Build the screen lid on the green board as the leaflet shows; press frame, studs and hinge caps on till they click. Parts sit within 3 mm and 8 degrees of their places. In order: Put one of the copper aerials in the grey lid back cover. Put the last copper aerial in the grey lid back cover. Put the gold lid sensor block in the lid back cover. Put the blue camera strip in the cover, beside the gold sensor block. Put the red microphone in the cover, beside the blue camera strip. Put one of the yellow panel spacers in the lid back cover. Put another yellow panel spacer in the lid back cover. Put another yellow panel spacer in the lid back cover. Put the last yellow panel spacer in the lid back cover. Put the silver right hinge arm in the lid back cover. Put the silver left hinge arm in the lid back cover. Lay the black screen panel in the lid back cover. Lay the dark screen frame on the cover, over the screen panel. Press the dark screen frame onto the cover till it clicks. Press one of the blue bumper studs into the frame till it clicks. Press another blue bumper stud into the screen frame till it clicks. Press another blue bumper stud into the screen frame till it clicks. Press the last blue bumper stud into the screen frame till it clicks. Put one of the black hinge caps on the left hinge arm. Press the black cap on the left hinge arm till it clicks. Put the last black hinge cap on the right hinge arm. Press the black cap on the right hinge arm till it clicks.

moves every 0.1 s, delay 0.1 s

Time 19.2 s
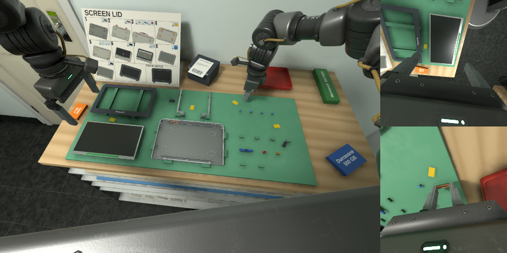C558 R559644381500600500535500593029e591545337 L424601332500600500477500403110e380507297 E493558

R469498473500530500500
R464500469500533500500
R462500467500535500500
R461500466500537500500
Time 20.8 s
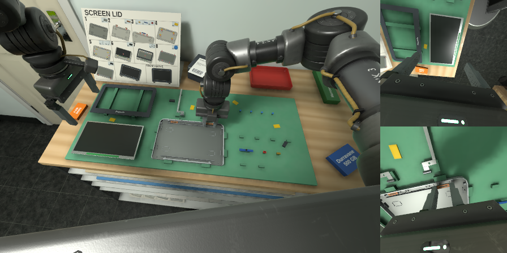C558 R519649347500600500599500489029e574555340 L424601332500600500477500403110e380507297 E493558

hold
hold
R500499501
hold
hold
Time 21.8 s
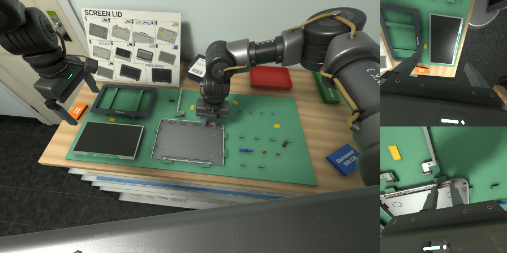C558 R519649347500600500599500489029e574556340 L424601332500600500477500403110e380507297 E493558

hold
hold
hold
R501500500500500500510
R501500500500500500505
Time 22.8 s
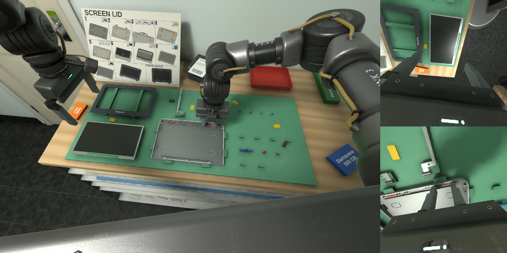C558 R519650347500600500599500489034e574556340 L424601332500600500477500403110e380507297 E493558

R501486500500500500492e500484501
R504484498
R509486495
R518490490
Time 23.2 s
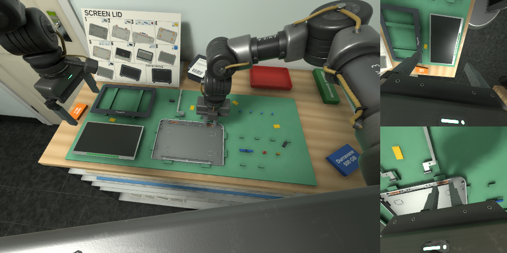C558 R519646347500600500599500489026e574552340 L424601332500600500477500403110e380507297 E493558

R528493486
R538497481
R546499477
R551500473
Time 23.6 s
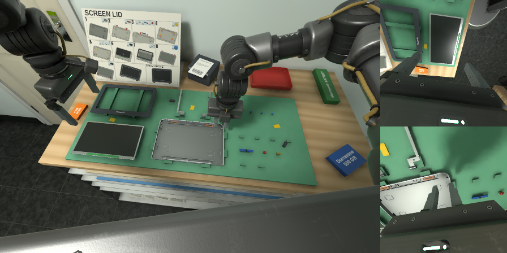C558 R531643341500600500599500489026e586550338 L424601332500600500477500403110e380507297 E493558

R554500472e552498480
R555500472e554498475
R555500472e555499470
R553500472e552499467
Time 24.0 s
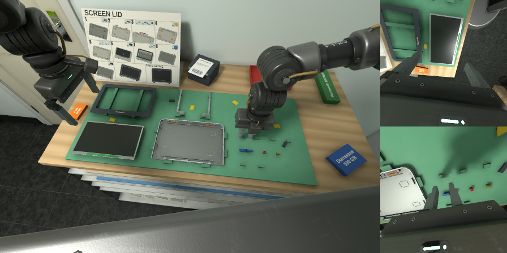C558 R553642329500600500599500489026e608549330 L424601332500600500477500403110e380507297 E493558

R548501474
R541506478
R532510483
R522511489
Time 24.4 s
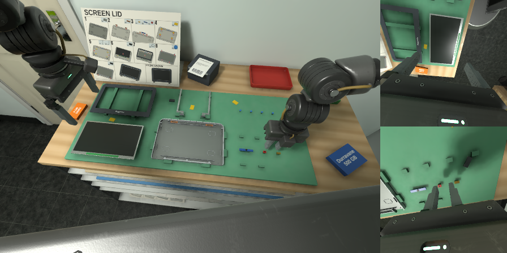C558 R573643319499600500599501489026e628550315 L424600332500600500477500403110e379506297 E493558

R514508493
R506504497
hold
R499500500500501500500
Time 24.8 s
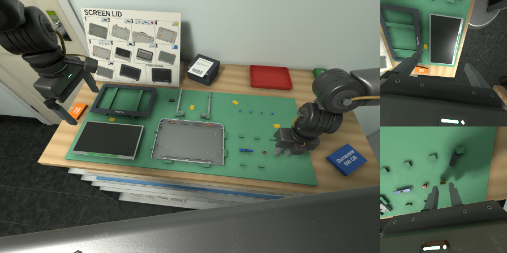C558 R580647315500600500599500489026e635552308 L424600332500600500477500403110e380506296 E493558

hold
hold
R500505501
R500510501
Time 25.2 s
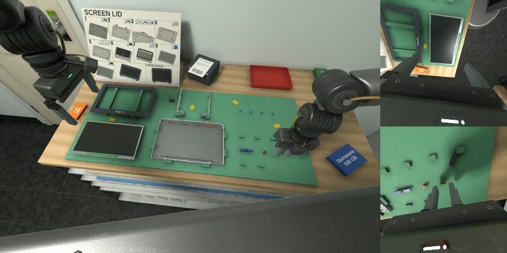C558 R580647315500600500599500488026e635552308 L424600332500600500477500403110e380506296 E493558

R500509500
R500505500
R500502500
hold
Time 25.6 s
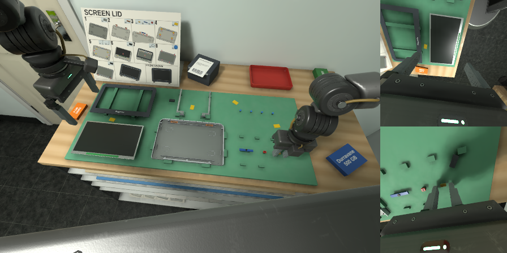C558 R580650315500600500599500488026e634554309 L424600332500600500477500403110e380506296 E493558

hold
R500500500500500500484
hold
hold
hold
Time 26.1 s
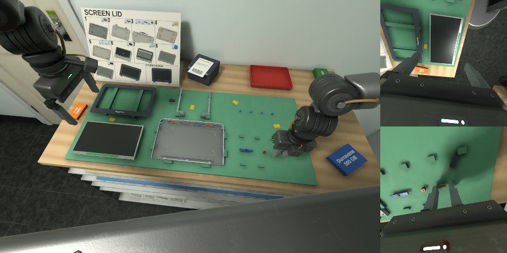C558 R580650315500600500599500488019e634555309 L424600332500600500477500403110e380506296 E493558

hold
hold
R500500500500500500496
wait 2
R500493500
R499487500
R496485501
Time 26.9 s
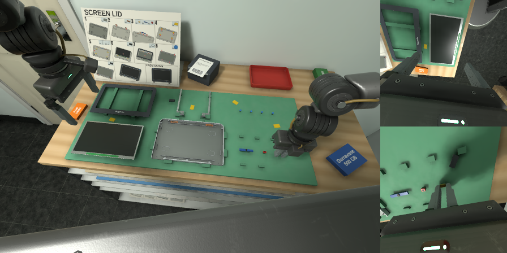C558 R580649315500600500599500488013e634554308 L424600332500600500477500403110e380506296 E493558

R490486503
R481488507
R471492511e472492528
R460495516e460493536
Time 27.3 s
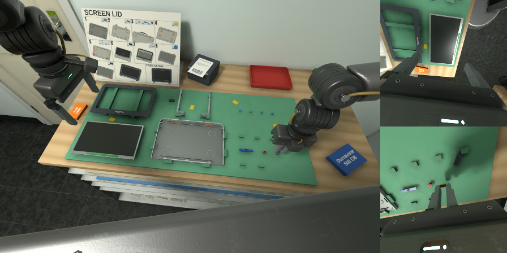C558 R576643317500600500599500488013e631551312 L424600332500600500477500403110e380506297 E493558

R452498519
R446500521
R442499522
R441500521e438492530
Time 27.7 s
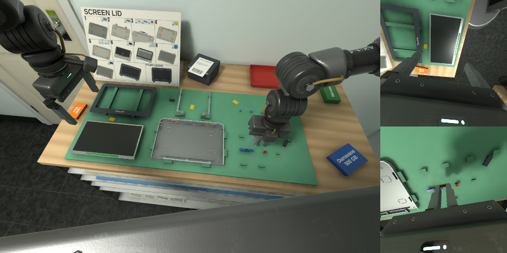C558 R557642324500600500599500488013e612549328 L424600332500600500477500403110e380506296 E493558

R442500521e438486524
R443500523
R444500522
R443499522
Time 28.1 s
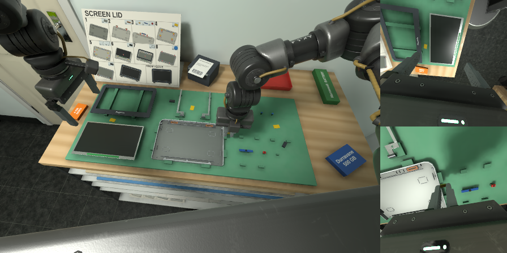C558 R532643334500600499599500488013e585547339 L424601332500600500477500403110e380507297 E493558

R443500522
R445500521
R448501519501499500500
R457508516
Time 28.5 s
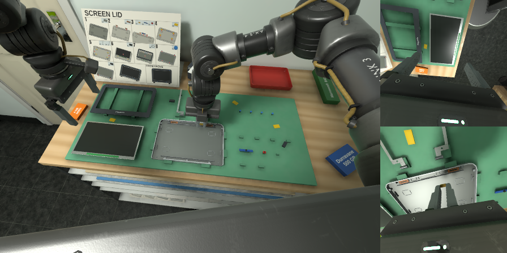C558 R507643344500600499599500488013e562548341 L424601332500600500477500403110e380507297 E493558

R466515513
R478515509
R488511506
R496505503
